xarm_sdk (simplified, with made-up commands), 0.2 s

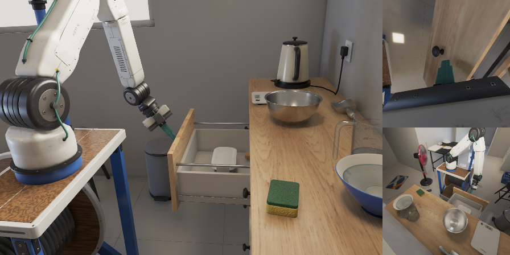R 474 408 160, 58 0 -82, 71 50 50, 0. Camera 765 -697 663, -17 91 -38, 98 17 -5
arm.set_servo_cartesian([474.3, 408.3, 159.9, 148.7, 16.9, 115.3])
arm.set_gripper_position(0)

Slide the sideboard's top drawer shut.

arm.set_servo_cartesian([480.3, 408.2, 159.8, 148.8, 16.9, 115.3])
